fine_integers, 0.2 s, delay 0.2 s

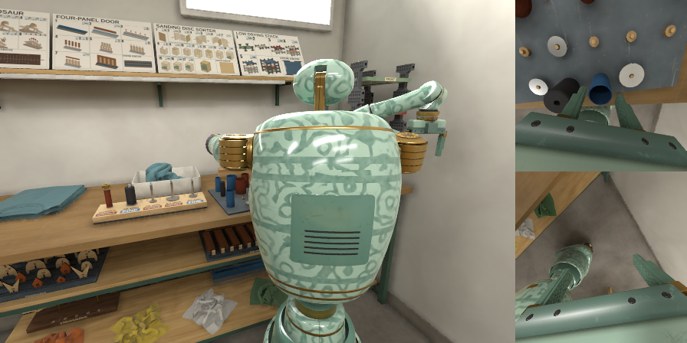R 319 -419 267, 0 0 -100, 0 -100 0, 110. L 471 98 94, 0 0 -100, 15 -99 0, 53. Base. Camera -638 124 445, 96 7 -26, 7 -100 -1
31871,-41881,26675,31412,-7,-1,11000,47068,9750,9410,-31307,-2436,26,5253,0,0,0

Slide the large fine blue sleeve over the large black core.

31889,-41887,26664,31409,-6,-6,11000,47062,9772,6065,-31304,-2435,40,5253,-6,-22,-2
